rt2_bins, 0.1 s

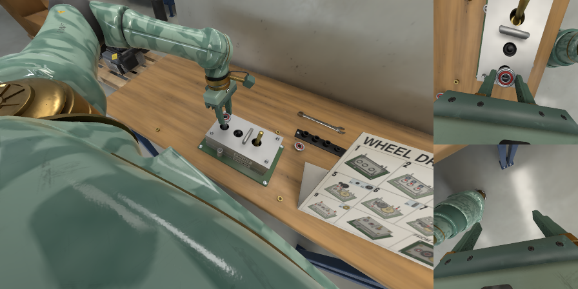R 119 -527 129, 0 -1 -100, 1 -100 1, 110. L 383 237 151, 3 -21 -98, -99 -14 0, 41. Base. Head 40 60. Camera 105 42 539, 38 32 -87, 64 -77 0

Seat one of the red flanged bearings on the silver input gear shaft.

0 128 128 128 128 128 128 0 128 128 128 128 128 128 184 128 128 128 128 128
